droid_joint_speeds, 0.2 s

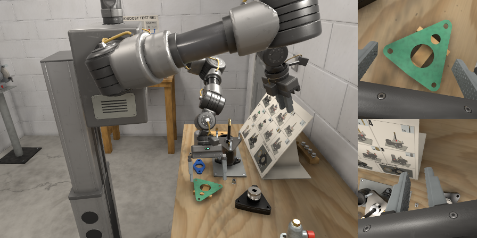R joints 108 22 -102 105 -71 -9 -22, 590 -120 313, 41 11 -91, 26 -97 0, 23. L joints 71 1 -113 105 -40 -25 -95, 331 -113 52, -4 -50 -87, -100 8 0, 110. Torso joints 897. Base. Camera 155 -852 630, 9 91 -41, 99 -12 -3

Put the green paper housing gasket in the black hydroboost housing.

[0.00, 0.00, 0.00, 0.00, 0.00, 0.00, 0.00, 0.79, -0.12, 0.00, -0.06, -0.16, 0.11, 0.01, -0.18, 0.00, 0.000, 0.000, 0.000, 0.00]
